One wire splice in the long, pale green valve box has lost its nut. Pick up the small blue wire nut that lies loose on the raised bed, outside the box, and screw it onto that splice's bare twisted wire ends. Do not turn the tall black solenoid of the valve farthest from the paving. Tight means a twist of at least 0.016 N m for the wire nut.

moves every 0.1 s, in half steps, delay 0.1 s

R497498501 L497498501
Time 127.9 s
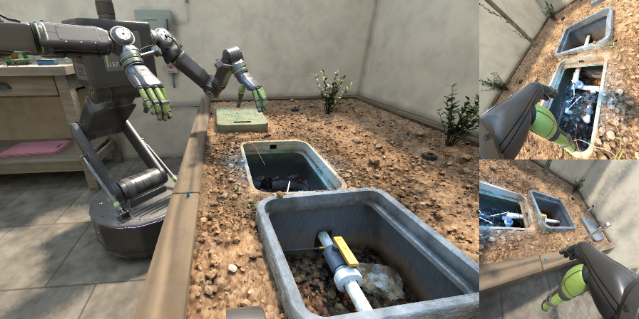C525 R437544434501600500577499436096t515488623i521606624m504606625r487607622l472604602e354493404 L509558503499600500424499564096t515512623i521394624m504394625r487393622l472396602e465548578

Lm500502500
Li498500500m500519499r500511501l500502501
Li496500500m500544485r500542494l502524507
Li495500500m502556462r502564467l506554496
Lm502542456r503552448l507562468
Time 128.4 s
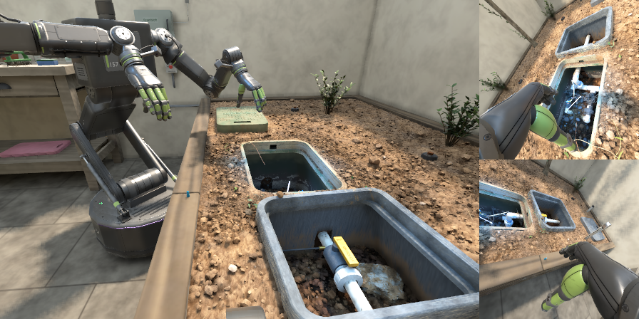C525 R437544434501600500577499436096t515488623i521606624m504606625r487607622l472604602e354493404 L509558503499600500424499564087t515512623i518395624m504426618r487421620l473410608e465548578

Li498500500m502519468r502525456l504539454
Ll502512462
Lm500501493
Lt500499500i499501500m500500495r500499495l501500494
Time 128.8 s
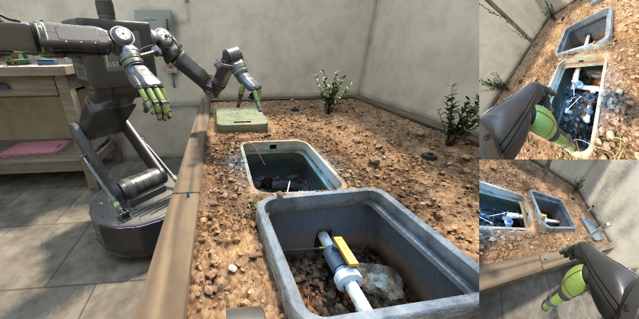C525 R437544434501600500577499436096t515488623i521606624m504606625r487607622l472604602e354493404 L509558503499600500424499564072t515512623i516395624m506457579r490460571l478461563e465548578

R491496491 L492494489501502494500t500489501i499511501
R476490476 L481490472504506488500t500486501l500500499
R459484458 L465486450506512480500t500485501i500515501
R444480443 L453482434508516472500t500487500i500513500
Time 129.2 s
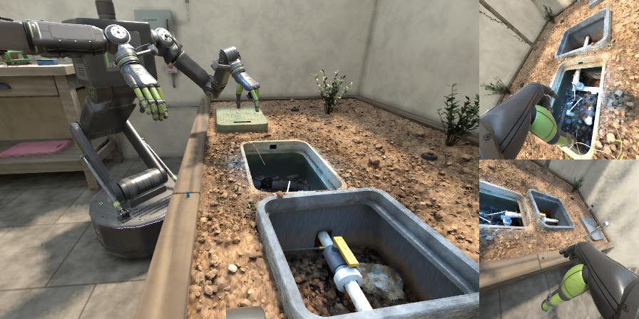C525 R433543430500600500577499436096t515488623i521606624m504606625r487607622l472604602e351492404 L507557499505600502426502567055t515501624i515405625m506456574r490460567l479461560e465548576

R437478435 L448482427510518469500t500487500i500513500
R438478433 L447482425510518469500t500487500i500512500
R437478435 L448482423508518468500t500488500i500512500
R439478436 L449482425508518468500t500490500i500512500
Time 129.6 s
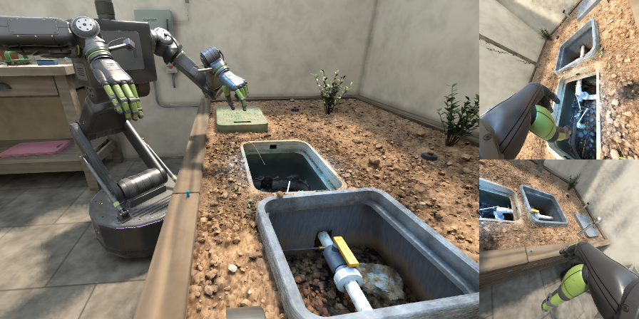C525 R420538416501600500577499436096t515488623i521606624m504606625r487607622l472604602e331492403 L497553483528596507437513577032t515485624i515421625m506456574r490459567l479461560e466549565

R439478436 L452484432509516471500t500491500i500510500
R439478436 L460486443507514474500t500492500i500505500
R443478441500500500500 L469488456506512480500t500497500i500504500
R452480450 L477492470503508486500t500497500
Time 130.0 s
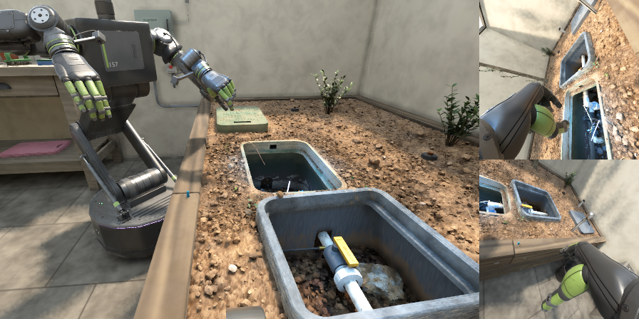C525 R407534402501600500577499436096t515488623i521606624m504606625r487607622l472604602e313492406 L488550469549587508450520584016t515475624i515432625m506457574r490459567l479461560e465548553

R462484462 L487496482502506492500t500493498i501509498m500500499r500500498l500500499
R472488472 Lt500499500i500502500m500500501r500500499l501500500
R483492484 Li500499500m500500501
L499498502t500502501m500500501
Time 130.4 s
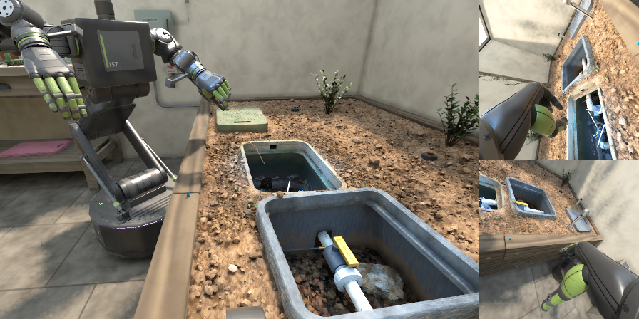C525 R399532393501600500577499436096t515488623i521606624m504606625r487607622l472604602e304492410 L486549465553584508454521586010t515471624i516437625m506457574r490460566l479461559e464548549

L499498502
hold
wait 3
R500496504 L500496504
hold
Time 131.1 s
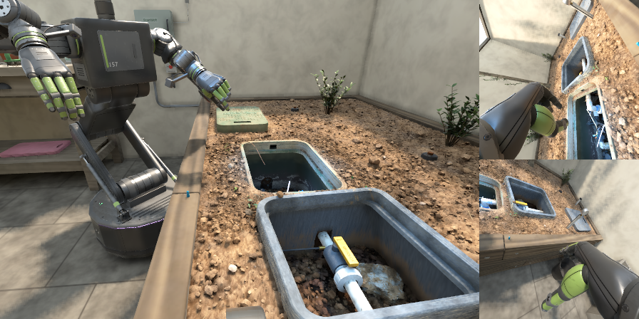C525 R399531393501600500577499436096t515488623i521606624m504606625r487607622l472604602e303492410 L486549465553584508454521586012t515472625i515434625m506457575r490460566l479461559e464548549

hold
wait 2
L497498494502502496500
L488500476504506493500
L478500452505514487500e500488466
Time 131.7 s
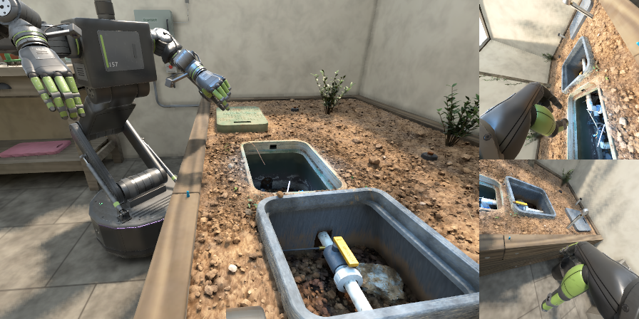C525 R399531393501600500577499436096t515488623i521606624m504606625r487607622l472604602e303492410 L486549465554584508455521587012t515472625i515434625m506457575r490460566l479461559e464547548

L467500430509520478500e500480453
L454496412511526470500e495474436
L442492399513530462500e489468426
L435488393514534453500e485462422
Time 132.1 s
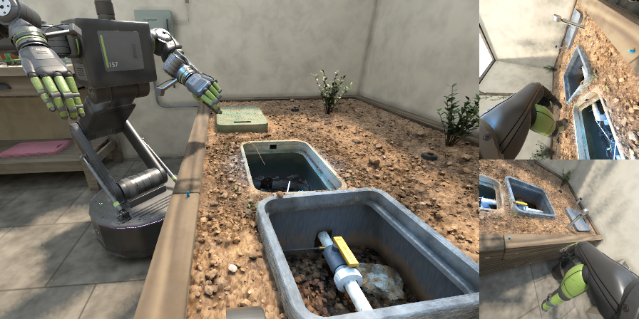C525 R399531393501600500577499436096t515488623i521606624m504606625r487607622l472604602e303492410 L479549450567574505470521593012t515472625i515434625m506457575r490460566l479461559e463544538

L429484395514536444500e482456423
L427480403513536441500e478454425
L430474411513534441500e476454431
L436472423510530442500e475456439
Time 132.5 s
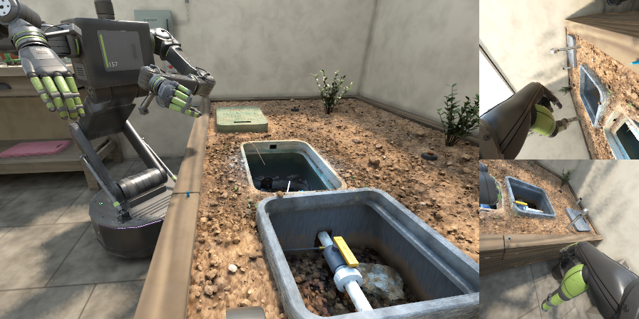C525 R399531393501600500577499436096t515488623i521606624m504606625r487607622l472604602e303492410 L465545427590543491502515599012t515472625i515434625m506457575r490460566l479461559e459534521

L447474438507526447500e479458450
L456478454505520457500e481466463
L470484471504514471500e486478475
L484490487501508485500
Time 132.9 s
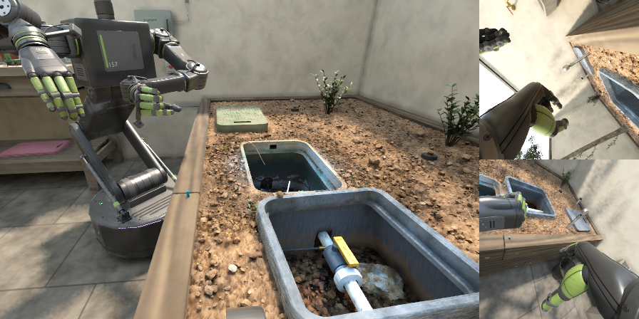C525 R399531393501600500577499436096t515488623i521606624m504606625r487607622l472604602e304492410 L454538411597507475524503597012t515472625i515434625m506457575r490460566l479461559e455526510

L496494498500502496500
hold
hold
hold
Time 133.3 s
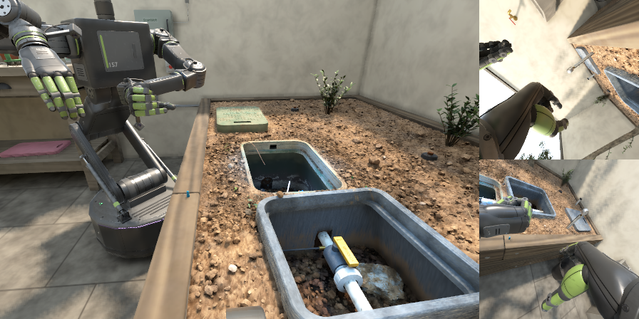C525 R399531393501600500577499436096t515488623i521606624m504606625r487607622l472604602e304492410 L452537409596500472528500596012t515472625i515434625m506457575r490460566l479461559e454525509

L501500503
R499504502 L501506503
R499514502e497512501 L501516503e498516499
R501526503e497526501 L499526502e499528497
R501534503e497538501 L499534502e499538497
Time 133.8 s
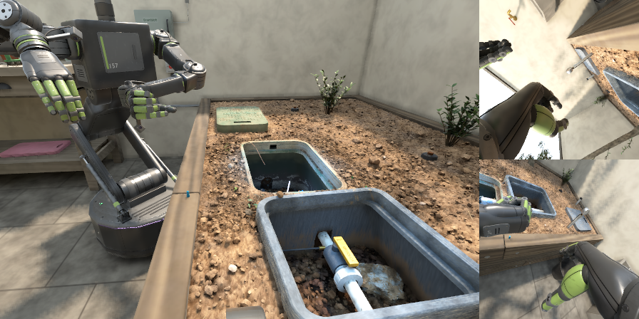C525 R399534393500600500577499436096t515488623i521606624m504606625r487607622l472604602e303493410 L452540409596500472528500596012t515472625i515434625m506457575r490460566l479461559e454526509

R501540503e497544501 L499540502e498544499
R499548502e497546501 L499548502e497548501
R499550502e497546501 L499550502e497548501
R501548503e497546501 L501548503e497546501
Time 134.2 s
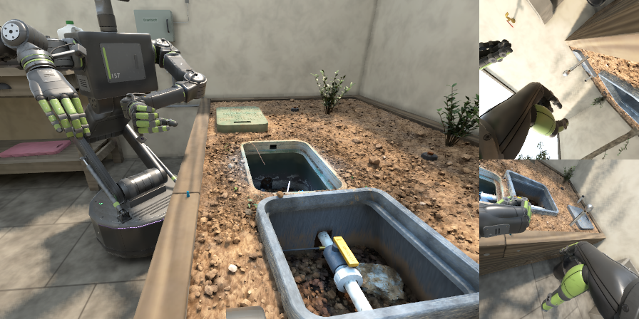C525 R399544393501600500577499436096t515488623i521606624m504606625r487607622l472604602e303502410 L452550409596500472528500596012t515472625i515434625m506457575r490460566l479461559e454535509

R500540504e497542501 L501540503e498542499
R500536504e497542501 L501536503e500540500
R499538502e497542501 L498538504e498542499
R499538502e497542501 L499538502e498542499
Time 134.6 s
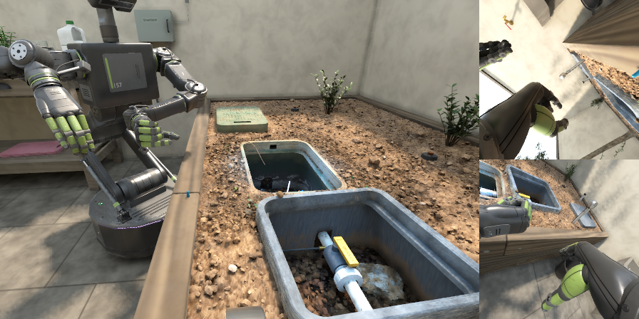C525 R399554393501600500577499436096t515488623i521606624m504606625r487607622l472604602e303512410 L452559409596500472528500596012t515472625i515434625m506457575r490460566l479461559e453545509

R500538500e497542501 L499540502e498542499
R501536503e499542502 L501536503e500540500
R501538503e497542501 L501538503e500540500
R501536503e497540501 L501536503e500540500
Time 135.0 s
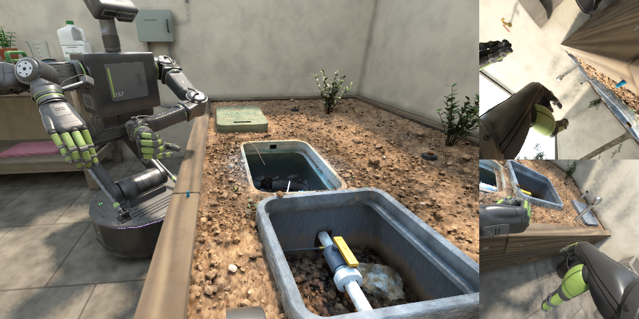C525 R399563393501600500577499436096t515488623i521606624m504606625r487607622l472604602e303521410 L452568409596500472528500596012t515472625i515434625m506457575r490460566l479461559e453554509

R499538502e497540501 L499538502e498540499
R499536502e497540501 L499536502e498538499
R499536502e497540501 L499536502e498538499
R502536501e499538502 L502536501e498538499
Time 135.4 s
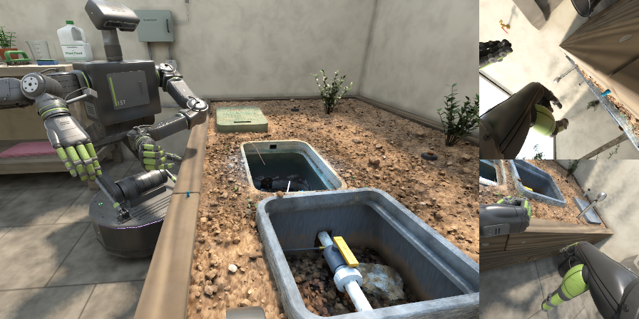C525 R399571393501600500577499436096t515488623i521606624m504606625r487607622l472604602e303529410 L452577409596500472528500596012t515472625i515434625m506457575r490460566l479461559e453563509

R501536503e499538502 L502536501e500538500
R501534503e497540501 L499536502e501538498
R499538502e497542501 L499538502e500542500
R500540500e497544501 L499540502e498544499
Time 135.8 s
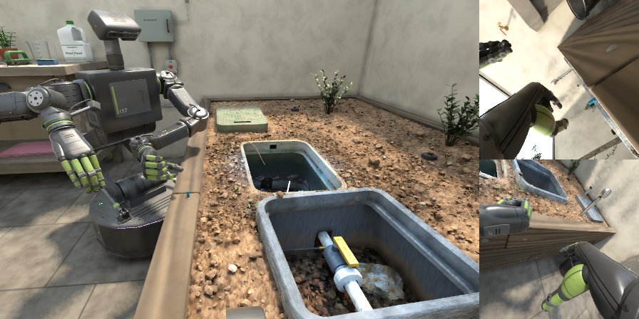C525 R399580393501600500577499436096t515488623i521606624m504606625r487607622l472604602e303538410 L452585409596500472528500596012t515472625i515434625m506457575r490460566l479461559e453571509

R500536500e499542502 L501536503e500540500
R501528503e500538500 L499526502e501534498
R501516503e500526500 L502516501e501522498
R501506503e499512502 Le501510498
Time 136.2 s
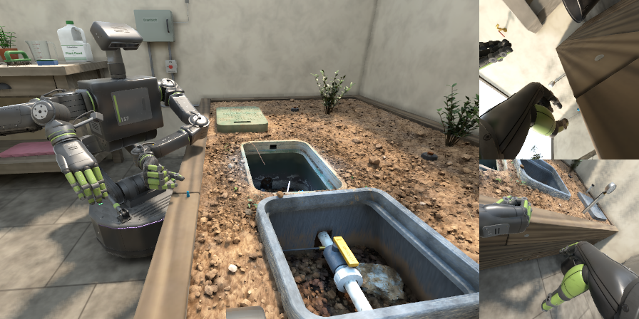C525 R399587393501600500577499436096t515488623i521606624m504606625r487607622l472604602e303547410 L452593409596500473527500596012t515472625i515434625m506457575r490460566l479461559e454580509

hold
hold
hold
L499500502
Lt500498500i500502500
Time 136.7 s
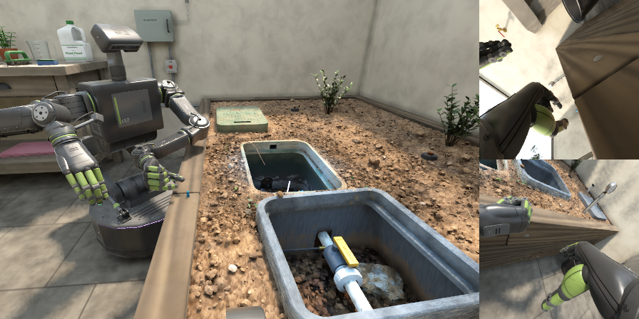C525 R399588393501600500577499436096t515488623i521606624m504606625r487607622l472604602e303548410 L452593409596500472528500596012t515472625i515434625m506457575r490460566l479461559e454581508

L504506500t500493499i500504499m500500499
L513514498t500498500i500501500e496516507
L520520497498500499500t500493498i500505499e493528512
L522524496495502497500t500502501i500500501e493528512
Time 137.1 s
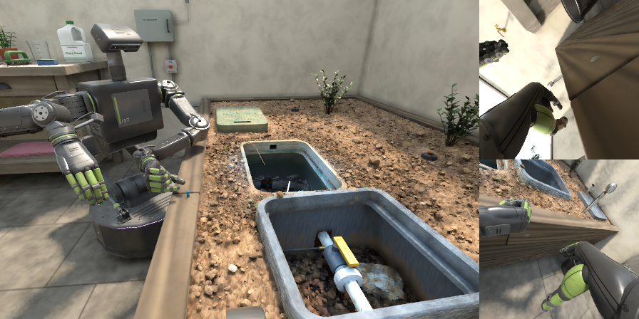C525 R399588393501600500577499436096t515488623i521606624m504606625r487607622l472604602e303548410 L454595409596500472528500596007t515468624i516436625m506457574r490460566l479461559e454582509

L522522496t500496499i500503499
L517518498t500504501i500498501m500500501
L510512498
L506506501
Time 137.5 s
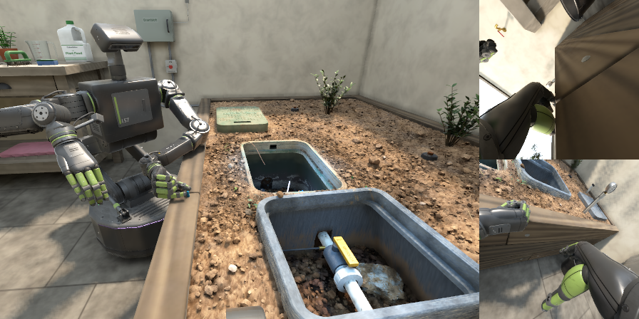C525 R399588393501600500577499436096t515488623i521606624m504606625r487607622l472604602e303548410 L458600408596498472528502596006t515468624i516437625m506457574r490460566l479461559e453586511

L506504501i499500500
hold
hold
L504502502504498502500t501501500
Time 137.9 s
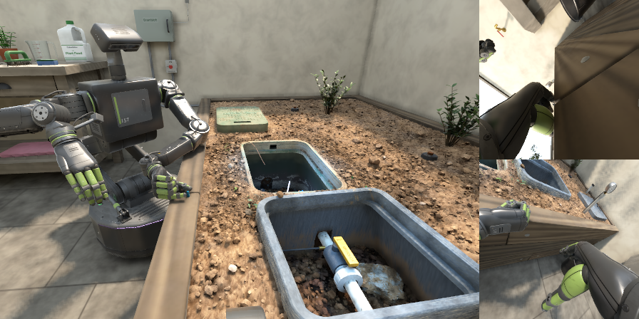C525 R399588393501600500577499436096t515488623i521606624m504606625r487607622l472604602e303548410 L458600408596499472528502596009t514470624i515436626m506457575r490460566l479461559e453586511

L504500502504500505500
L504500502503500504500
L504498502
hold
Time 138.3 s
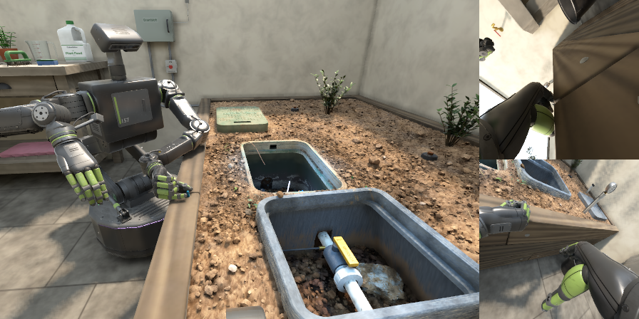C525 R399588393501600500577499436096t515488623i521606624m504606625r487607622l472604602e303548410 L458601408596503473527500596010t515471624i515436626m506457575r490460566l479461559e453586511

hold
L502496501500502500500t500499500
L504496500501502503500
hold
hold
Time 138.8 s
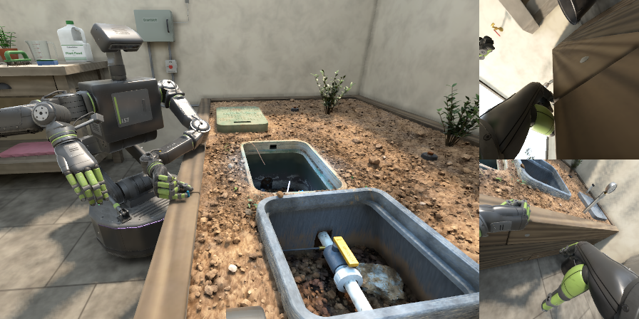C525 R399588393501600500577499436096t515488623i521606624m504606625r487607622l472604602e303548410 L459600408596504472528500596009t515470624i515436626m506457575r490460566l479461559e453586511

L499496502
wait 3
L499498502t500495500i501506500
hold
Lt500495500i501506500
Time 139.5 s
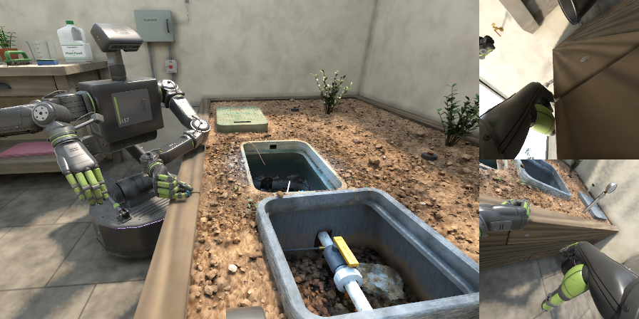C525 R399588393501600500577499436096t515488623i521606624m504606625r487607622l472604602e303548410 L459600408596504472528500596006t515468624i515439626m506457575r490460566l479461559e454586511

Lt500495500i501506500
Lt500495500i501506500
Lt500495500i501506500
Lt500498499i500503499
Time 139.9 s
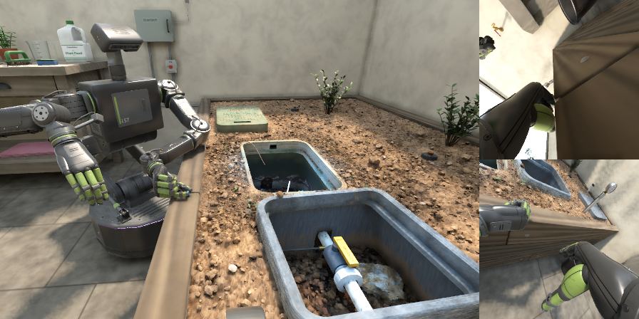C525 R399588393501600500577499436096t515488623i521606624m504606625r487607622l472604602e303548410 L459600408596504472528500596000t515463625i517444626m506457575r490460566l479461559e454586511

Lt501494498i501507497m500500498r500500498l500500499
Lm500500497r500500497l500500497
Lt501492498i501507498m500500497
Lm500500497r500500497l501500497
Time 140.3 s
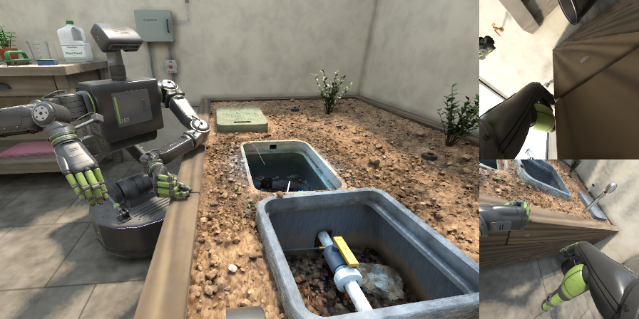C525 R399588393501600500577499436096t515488623i521606624m504606625r487607622l472604602e303548410 L459600408596504472528500596000t515463625i517446626m506457572r490460564l479461558e454586511

Lm500500497r500500497
Li501508498m500500497l500499498
hold
Li501508497m500500497r500499498l500499499
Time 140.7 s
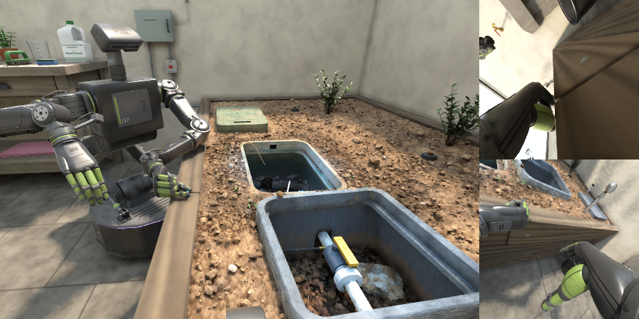C525 R399588393501600500577499436096t515488623i521606624m504606625r487607622l472604602e303548410 L458600408596504472528500596000t515462625i516445626m506457569r490460561l479460555e454586511

L499494502
hold
L502494501
L502494501
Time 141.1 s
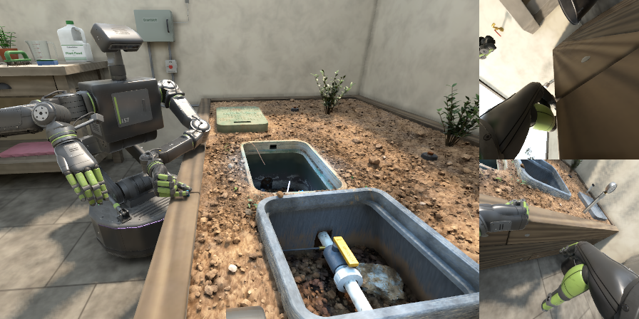C525 R399588393501600500577499436096t515488623i521606624m504606625r487607622l472604602e303548410 L458600408596504472528500596000t515463625i516446626m506456566r490459560l479460554e454586511

hold
L499494502
L499494502
L499494502
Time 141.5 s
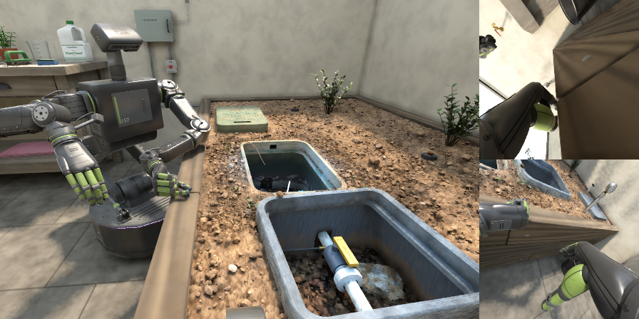C525 R399588393501600500577499436096t515488623i521606624m504606625r487607622l472604602e303548410 L458599408596504472528500596000t515463625i516446626m506456566r490459560l479460554e454585511

L501494503
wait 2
L500498500
hold
Le501492494
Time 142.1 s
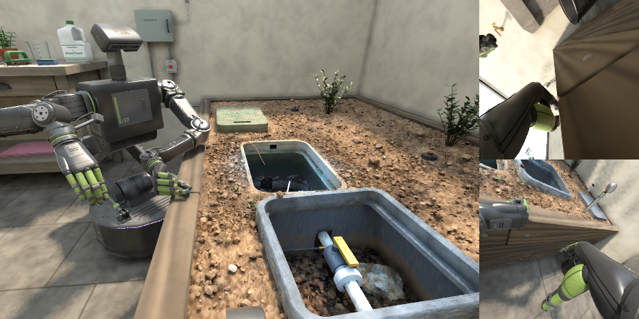C525 R399588393501600500577499436096t515488623i521606624m504606625r487607622l472604602e303548410 L459598408596504472528500596000t515463625i516446626m506456566r490459560l479460554e454585511

L499498502e508470489
Le512446481
L499498502e509432475
Le504430475
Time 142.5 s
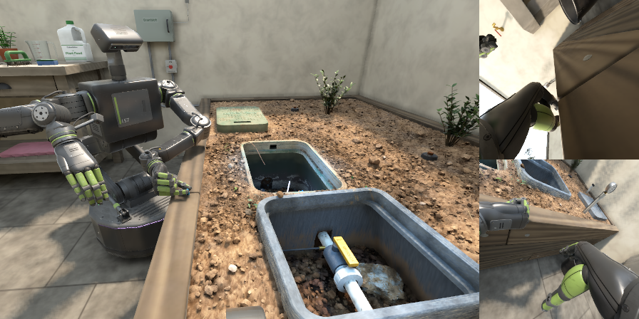C525 R399588393501600500577499436096t515488623i521606624m504606625r487607622l472604602e303548410 L458598408596504472528500596000t515463625i516446626m506456566r490459560l479460554e456579509

Le496432473
Le491434475
Le483432473
L501500503e477432474
